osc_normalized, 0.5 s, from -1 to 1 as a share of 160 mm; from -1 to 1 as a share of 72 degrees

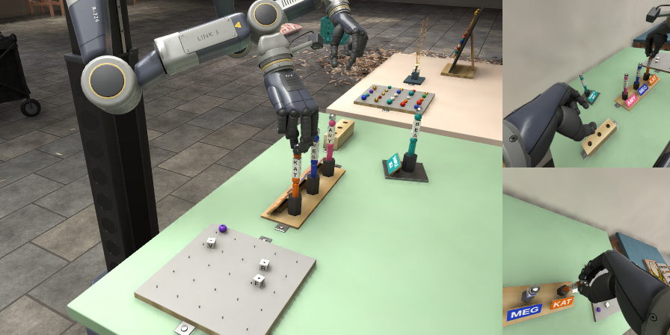R 522 -113 147, 0 1 -100, 84 -54 0, 6, tips 15 35 124, 24 55 126, 6 56 126, -10 41 58, -22 41 52. L 451 302 205, 1 -41 -91, -93 33 -15, 18, tips 15 -23 124, 15 -71 126, 6 -43 74, -10 -40 66, -21 -39 59. Base. Camera 824 -792 487, -45 76 -47, 86 51 0

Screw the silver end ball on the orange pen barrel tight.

[0.001, 0.005, 0.003, 0.001, -0.001, -0.436, 1.00, -0.004, -0.006, 0.001, 0.000, 0.000, 0.000, 0.000, 0.000, 0.000, -0.003, 0.007, -0.007, -0.002, 0.005, -0.006, 0.001, 0.002, -0.001, 0.000, 0.000, 0.000, 0.62, 0.000, 0.000, 0.000, 0.000, 0.000, 0.000, 0.000, 0.000, 0.000, 0.000, 0.000, 0.000, 0.000, 0.000, 0.000, 0.000, 0.000, 0.000]
